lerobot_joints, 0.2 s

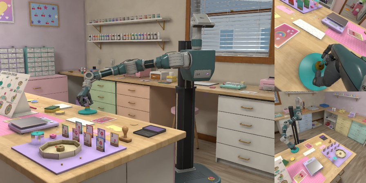R joints 102 135 -108 45 131 -61 -46, -51 -771 43, 25 20 -95, 62 -78 0, 25, tips 17 19 107, 17 75 108, 6 44 70, -10 41 62, -22 40 56. Torso joints 628. Base. Camera 1836 -1057 459, -93 32 -16, 32 95 0
{"j1.pos": 101.5, "j2.pos": 135.0, "j3.pos": -107.9, "j4.pos": 45.5, "j5.pos": 130.9, "j6.pos": -60.6, "j7.pos": -45.7, "grip.pos": 26, "thumb_x.pos": 17.0, "thumb_y.pos": 19.4, "thumb_z.pos": 106.6, "index_x.pos": 16.8, "index_y.pos": 75.1, "index_z.pos": 108.3, "middle_x.pos": 6.2, "middle_y.pos": 43.9, "middle_z.pos": 69.5, "ring_x.pos": -9.8, "ring_y.pos": 41.0, "ring_z.pos": 61.6, "little_x.pos": -21.8, "little_y.pos": 39.5, "little_z.pos": 55.7, "t1.pos": 628.1, "forward.pos": 0.0, "left.pos": 0.0, "turn_left.pos": 0.0}

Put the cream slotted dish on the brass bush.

{"j1.pos": 96.7, "j2.pos": 135.9, "j3.pos": -103.6, "j4.pos": 48.4, "j5.pos": 131.1, "j6.pos": -62.0, "j7.pos": -42.6, "grip.pos": 27, "thumb_x.pos": 16.9, "thumb_y.pos": 18.9, "thumb_z.pos": 106.5, "index_x.pos": 16.0, "index_y.pos": 75.0, "index_z.pos": 107.4, "middle_x.pos": 6.2, "middle_y.pos": 43.5, "middle_z.pos": 72.9, "ring_x.pos": -9.8, "ring_y.pos": 41.0, "ring_z.pos": 63.8, "little_x.pos": -20.8, "little_y.pos": 38.6, "little_z.pos": 57.8, "t1.pos": 628.1, "forward.pos": 0.0, "left.pos": -0.1, "turn_left.pos": 0.0}
